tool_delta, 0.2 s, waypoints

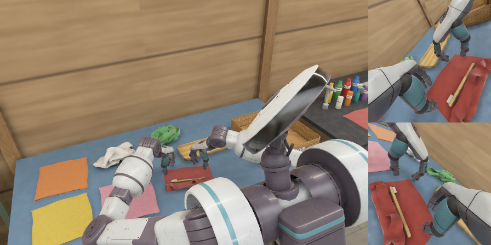R 38 1040 1191, 1 100 -2, -66 2 75, 45, tips 21 25 153, 30 91 154, 6 91 155. L -129 1032 1158, 1 100 0, -34 0 -94, 45, tips 22 -25 154, 30 -91 155, 6 -91 155. Base. Camera 1898, -2 55 84, 100 4 0

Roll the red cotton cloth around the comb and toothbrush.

R494507508500499512501t500500500i500500500m500500500 L497485508501499492501t500500500i500500500m500500500 B500500500
